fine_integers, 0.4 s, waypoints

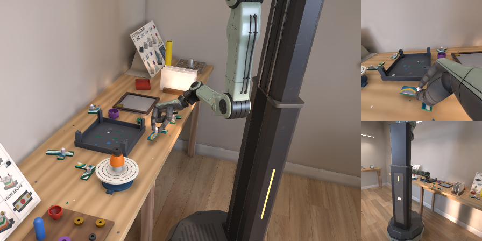R 326 -199 849, 38 55 -74, 82 -57 0, 2, tips 19 40 148, 21 69 150, 8 52 83, -13 48 74. Base. Camera 516 1171 1678, -19 -85 -49, -98 17 8
32556,-19888,84882,-23566,-12313,-9018,164,1946,3998,14850,2147,6931,15027,802,5213,8350,-1342,4845,7405,0,0,0

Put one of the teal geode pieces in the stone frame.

29469,-25318,91455,-25766,-8942,-9898,0,2050,4753,14657,2248,6231,14823,806,5212,7768,-1343,4973,6963,0,0,0
